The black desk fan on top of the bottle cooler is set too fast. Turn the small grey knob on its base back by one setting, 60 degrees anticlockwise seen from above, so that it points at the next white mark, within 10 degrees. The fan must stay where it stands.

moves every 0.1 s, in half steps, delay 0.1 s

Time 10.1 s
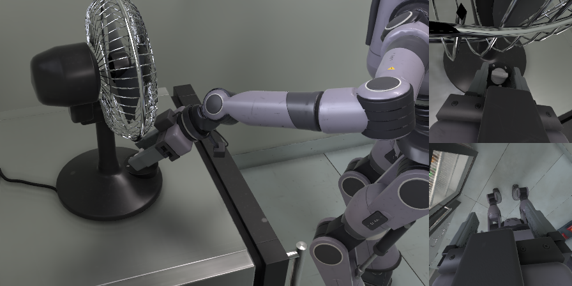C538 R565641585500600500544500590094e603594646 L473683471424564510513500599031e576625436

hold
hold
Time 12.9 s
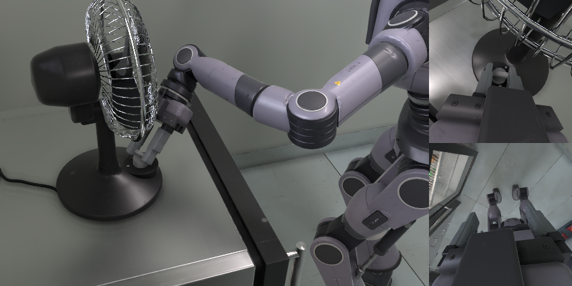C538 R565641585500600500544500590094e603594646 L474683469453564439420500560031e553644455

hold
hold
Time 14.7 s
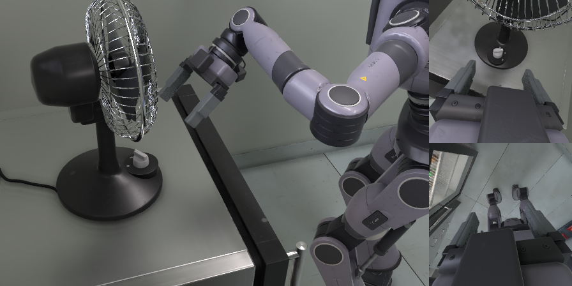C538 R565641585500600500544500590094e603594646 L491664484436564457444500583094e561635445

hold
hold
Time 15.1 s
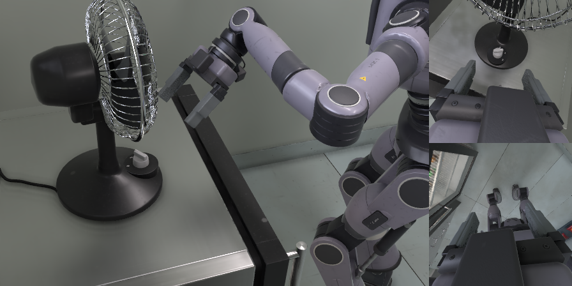C538 R565641585500600500544500590094e603594646 L491664484436564457444500583094e561635445

hold
hold
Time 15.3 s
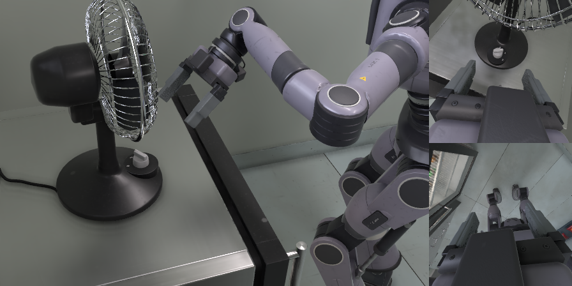C538 R565641585500600500544500590094e603594646 L491664484437564457444500583094e561635445

hold
hold
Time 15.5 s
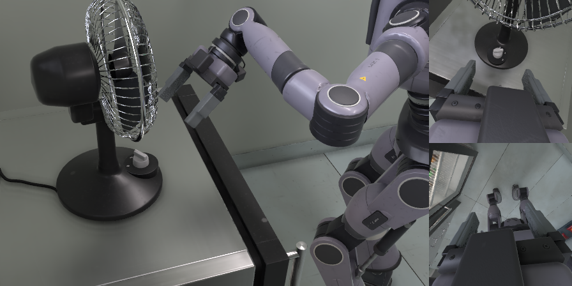C538 R565641585500600500544500590094e603594646 L491664484437564457444500583094e561635445

hold
hold
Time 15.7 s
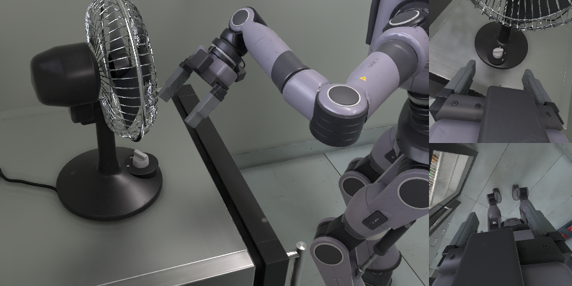C538 R565641585500600500544500590094e603594646 L491664484437564457444500583094e561635445

hold
hold
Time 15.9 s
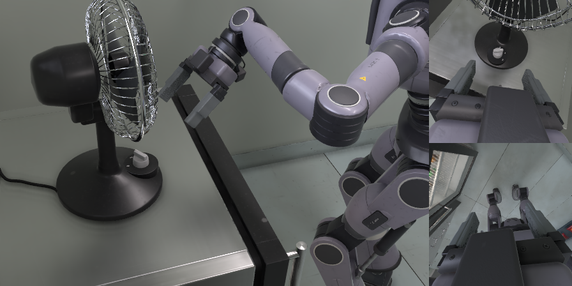C538 R565641585500600500544500590094e603594646 L491664484437564457444500583094e561635445

hold
hold
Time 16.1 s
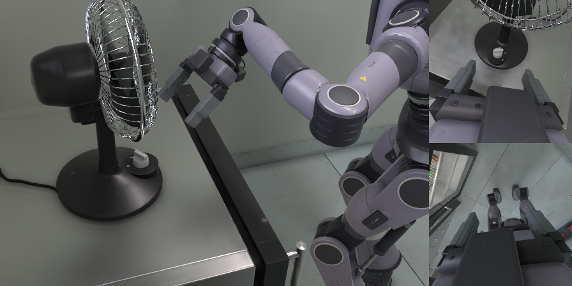C538 R565641585500600500544500590094e603594646 L491664484437564457444500583094e561635445

hold
hold
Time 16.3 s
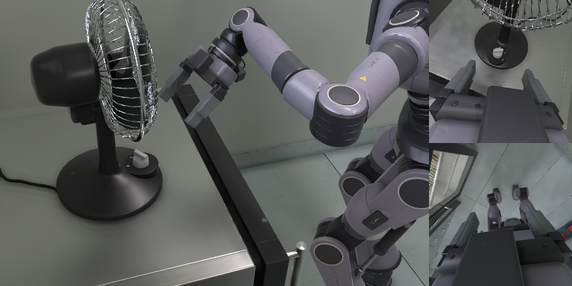C538 R565641585500600500544500590094e603594646 L491664484436564457444500583094e561635445

hold
hold
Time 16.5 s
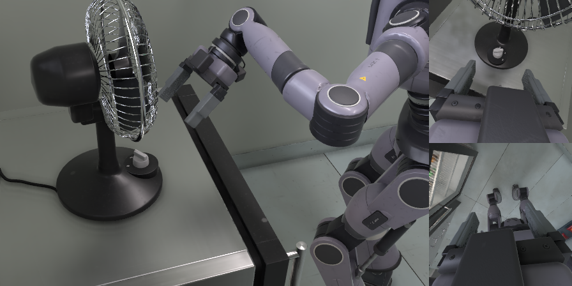C538 R565641585500600500544500590094e603594646 L491664484437564457444500583094e561635445

hold
hold
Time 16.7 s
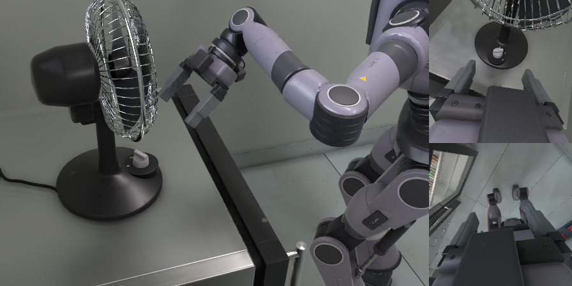C538 R565641585500600500544500590094e603594646 L491664484437564457444500583094e561635445

done
